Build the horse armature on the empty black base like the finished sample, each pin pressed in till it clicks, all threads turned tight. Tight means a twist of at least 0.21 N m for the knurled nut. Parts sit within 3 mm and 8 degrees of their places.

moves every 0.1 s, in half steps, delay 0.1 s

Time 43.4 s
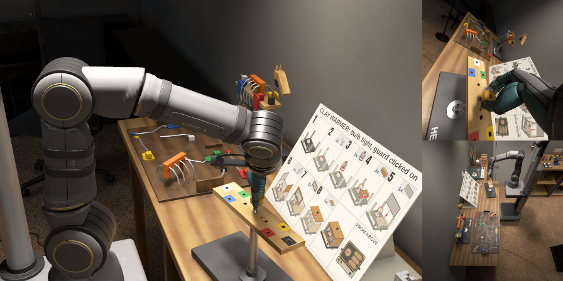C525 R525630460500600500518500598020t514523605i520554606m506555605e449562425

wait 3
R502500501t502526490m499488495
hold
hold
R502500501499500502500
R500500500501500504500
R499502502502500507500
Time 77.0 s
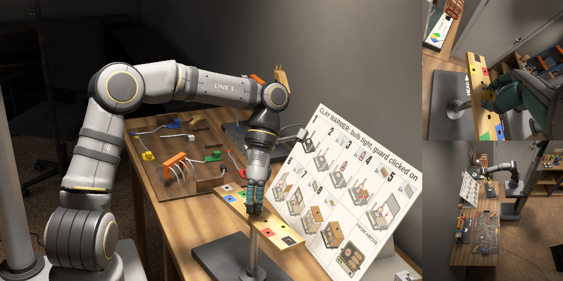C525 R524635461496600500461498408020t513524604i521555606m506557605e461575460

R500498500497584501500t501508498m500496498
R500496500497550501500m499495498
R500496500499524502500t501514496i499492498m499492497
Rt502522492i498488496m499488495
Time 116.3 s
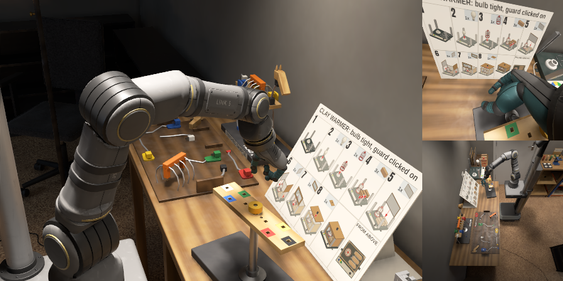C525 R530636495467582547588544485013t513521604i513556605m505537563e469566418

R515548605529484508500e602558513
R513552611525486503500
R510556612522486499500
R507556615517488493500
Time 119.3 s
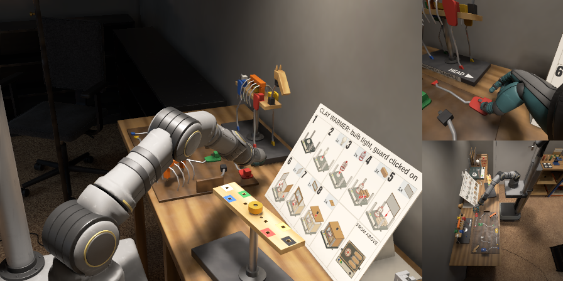C525 R528673572480579558594500533016t513519605i513560605m505537563e484601471

R499520497501500498500
R499524497
R499522497
R501518498
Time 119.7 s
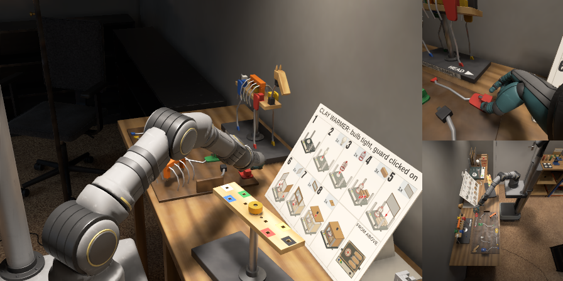C525 R528676572480579558594499533016t513519605i513560605m505537563e481602473

R501512498
hold
hold
hold
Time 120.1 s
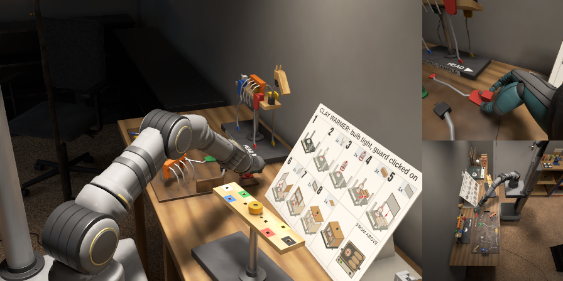C525 R528679571480579558594499533016t513519605i513560605m505537563e479603475

Rt500504500i500498500
Rt500506500i500495500
Rt500506500
Rt500505500i500495500
Rt500505500i500495500
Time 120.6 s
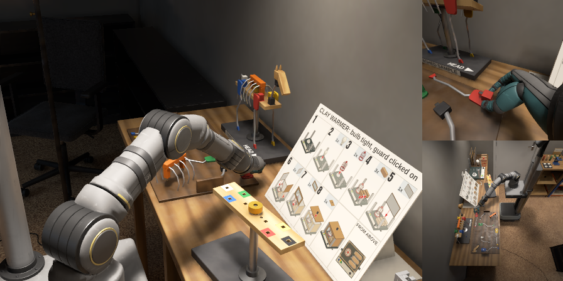C525 R528679571480579558594499533010t513524605i513556605m505537563e479603476

Rt500505500i500495500
Rt500505498i500495498m500500499
Rt501515494i502485494m500500497
Rt502524489i504477489
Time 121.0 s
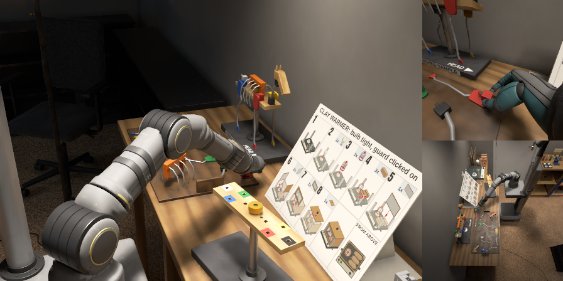C525 R528679571480579558594499533006t513527605i513553605m505537562e479603476

Rt503526488i505476489m500500497
Rt503525489i504476489m500500497
hold
Rm500500497
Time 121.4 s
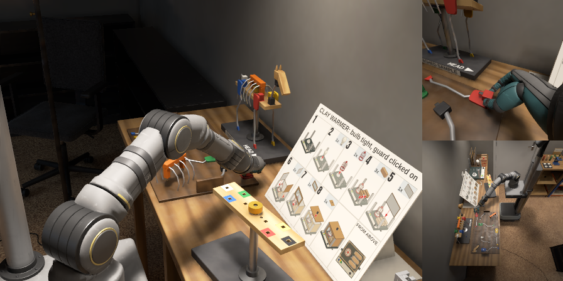C525 R528679571480579558594499533004t512528604i513552605m505537558e479603476

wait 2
R501494498m500500498
R501488498
R499474497
R496460494m500501498
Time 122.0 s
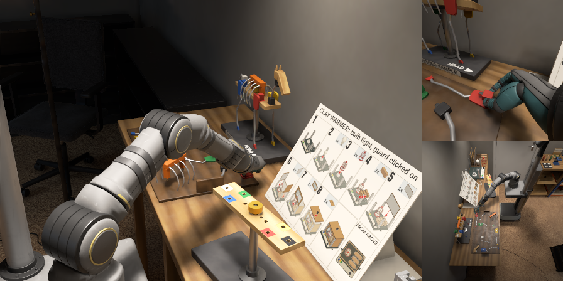C525 R528678571480579558594499533004t512528604i513552605m506537555e479603475

R491442484496502499500
R480432472492504497500
R463426455485508495500
R450428439479510493500e459414455
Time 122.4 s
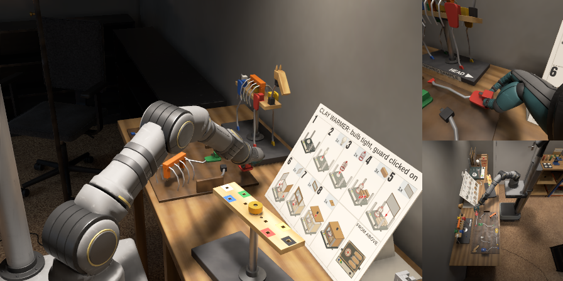C525 R526670569481580557595499532005t512528604i513552605m506538553e480596471

R436432424474512490500e449410447
R429436413470514489500e445416442
R423440406468516488500
R421444406468516488500
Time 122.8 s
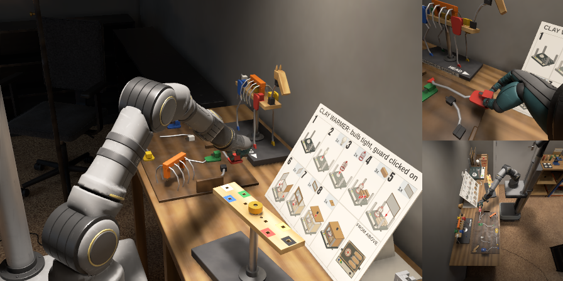C525 R517658557490588547597498526005t512528604i513552605m506538553e472581463

R421444406468516488500
R424444404466516488500
R424444404465516490500
R426446405465516490500
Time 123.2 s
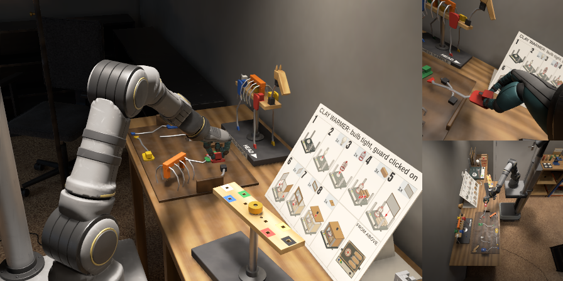C525 R503649541500595530598494517005t512528604i513552605m506538553e461570452

R431448407465518492500t505525489
R440450408465520492500
R450452408464522493500
R459456407463524495500
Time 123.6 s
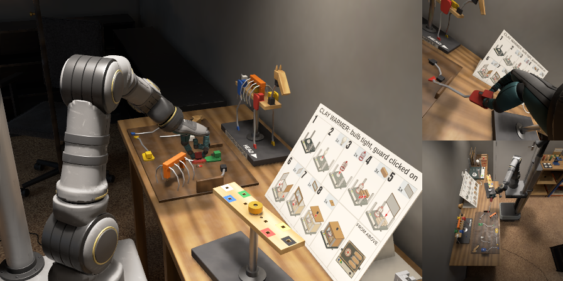C525 R491640524509599510599491508005t513528604i513552605m506538553e453565442

R466458407463526497500
R472460407461528496500
R476460406461528496500
R478462407461528496500
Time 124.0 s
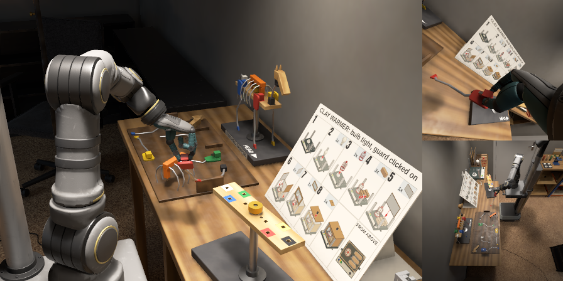C525 R484632505512598484599487494005t514528604i513552605m506538553e449563436

R480464408462528499500
R486466410463530502500
R496468411466532505500
R505472410468534506500
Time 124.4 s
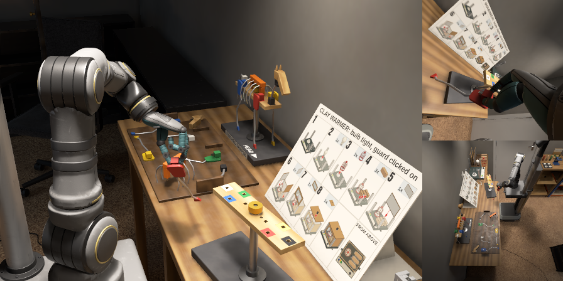C525 R481626490509593464597484483005t514528604i513552605m506538553e448563434

R515476412471534509500
R521478414471536509500
R526480416474538512500
R530484417474538512500
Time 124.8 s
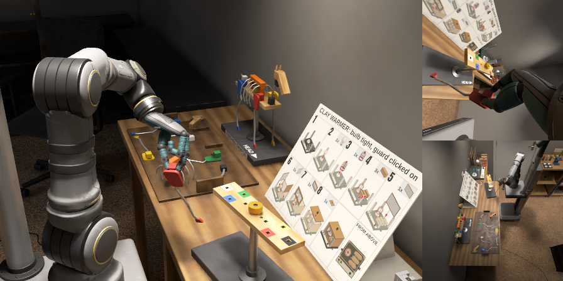C525 R482621474496585448593484466005t514528604i513552605m506538553e448562431

R540488419478538513500
R553492424480538514500
R570500430486538516500
R585506435489538517500
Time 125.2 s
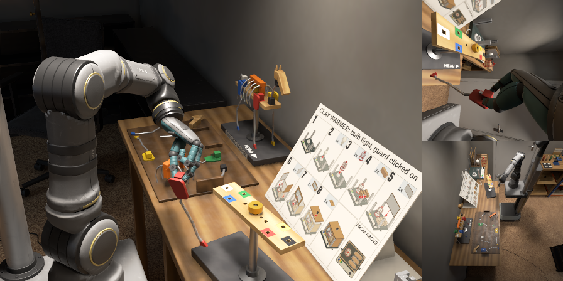C525 R488619460476576440584485448005t514528604i513552605m506538553e449562430

R600514441495538519500
R608518443499540521500
R613522447499538521500
R610524448500536519500t502525489
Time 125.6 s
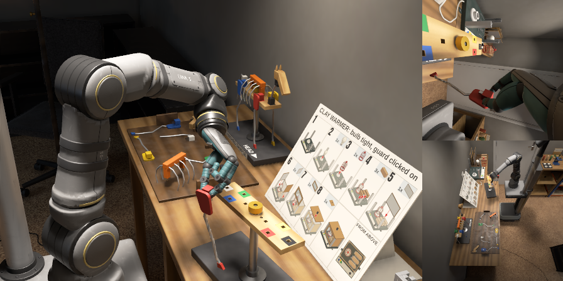C525 R503620450454570445571492430005t514528604i513552605m506538553e457564435

R602526458500532517500
R589530471500526513500
R573532486499518508500
R558534500500510506500
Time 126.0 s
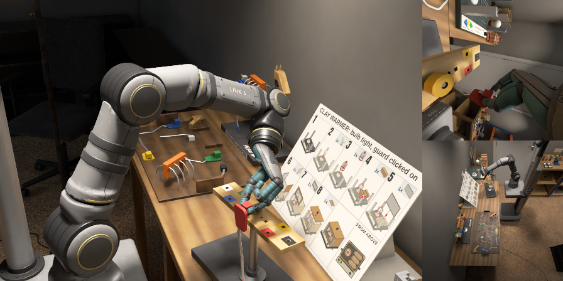C525 R520625443436563457555499417005t514528604i513552605m506538553e472570443

R540530506
R528524510
R516516508
R509508505
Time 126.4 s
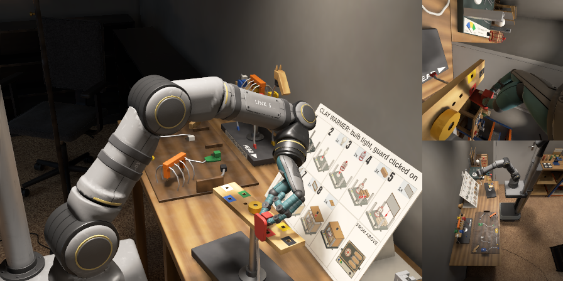C525 R529630443432561460551500414005t514528604i513552605m506538553e481576447

R504504501
hold
hold
hold
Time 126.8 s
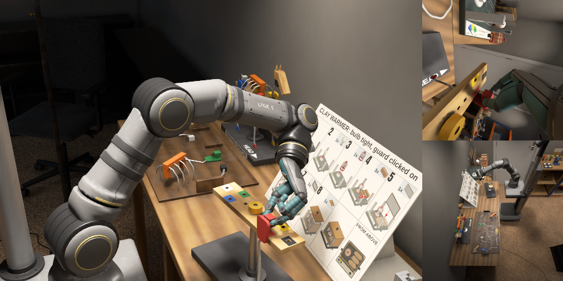C525 R530631444432561459551500414005t513528604i513552605m506538553e482577448

R501500498503500499500
R499500497503498497500
R496502499503496497500
R496502499503496497500
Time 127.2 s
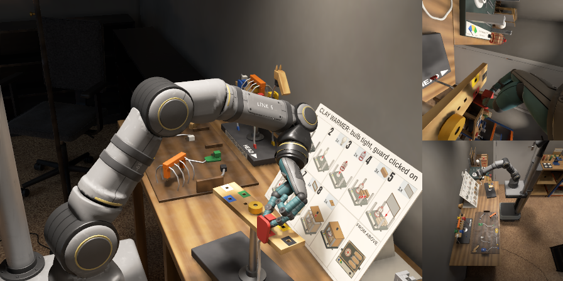C525 R530631444433562460552500415005t513528604i513552605m506538553e481577447

R498506499
R501508498
R501512498
R501514498
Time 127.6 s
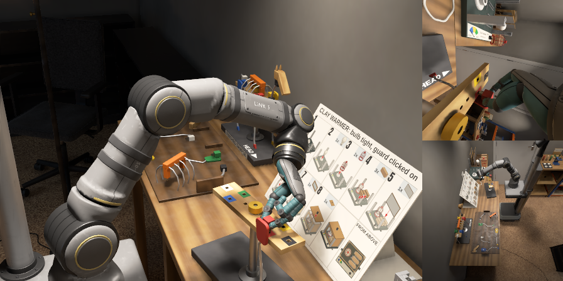C525 R529633444434564459553501415005t513528604i513552605m506538553e480576447

R500514500
R500510500
hold
hold
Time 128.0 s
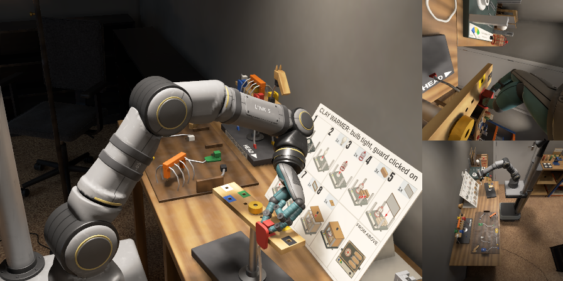C525 R529635444434564459553501415005t513528604i513552605m506538553e481576447

R501500498
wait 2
Rt500513496i502487496
Rt501500500i500499500
Rt500499500i500501500
Rt500499500i500501500
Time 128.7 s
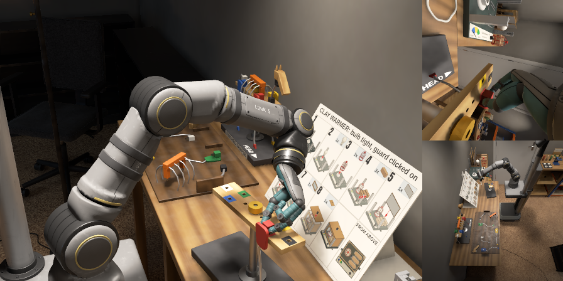C525 R529635444434564459553501415006t513527604i513553605m506538553e481576447

Rt500499500i500502500
Rt500498500i500502500
Rt499492500i500506500m500499503
Rt499493500m500499506
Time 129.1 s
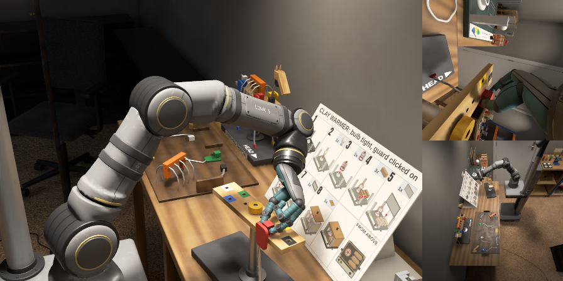C525 R529635444434564459553501415009t514525605i513556605m506538553e481576447

Rt500495500i500503500m500499506
Rt500499500m500500505
R503498499m500500504
R503494499
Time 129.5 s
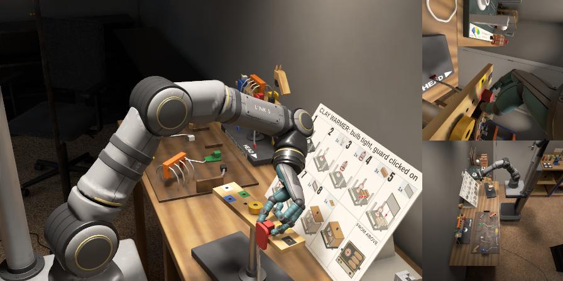C525 R529635444434564459553501415017t513519605i513560605m506536559e481576447

R504488501
R508478503
R508468503504498501500
R503462497506498500500
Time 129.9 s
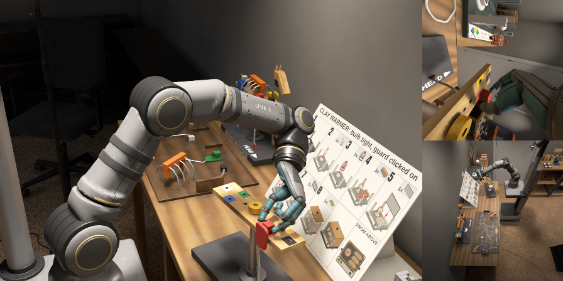C525 R530633444434564460553501415017t513519605i513560605m506536562e481576447

R495460490511496500500
R486464480515492499500
R477474475518490498500
R470484470520490499500
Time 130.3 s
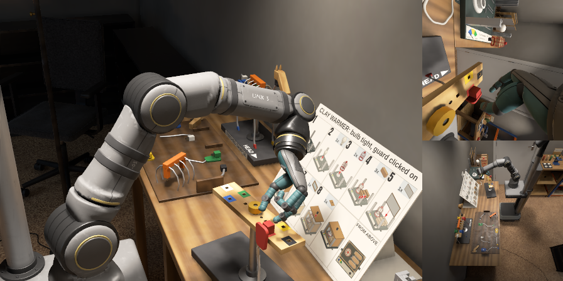C525 R529627443435566462555506417017t513519605i513560605m506536562e478573444

R472492473518492498500
R478498479513494498500
R488500487509496499500
hold
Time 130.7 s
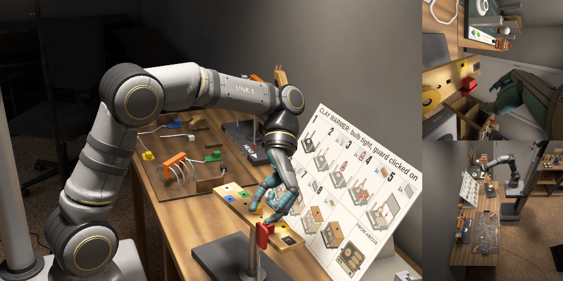C525 R524625439438571465560514421017t513519605i513560605m506536562e470568438

hold
hold
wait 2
B500504500
B500514500
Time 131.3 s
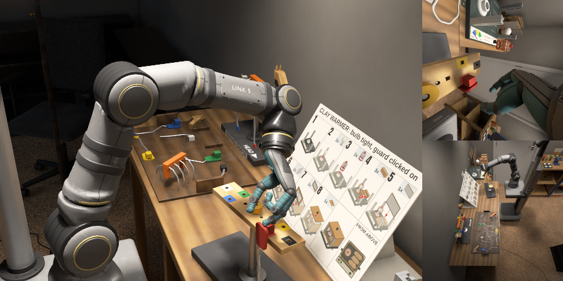C525 R524625438439571466560515422017t513519605i513560605m506536562e469567437

B500530499
B501544499
B501555499
B501560499
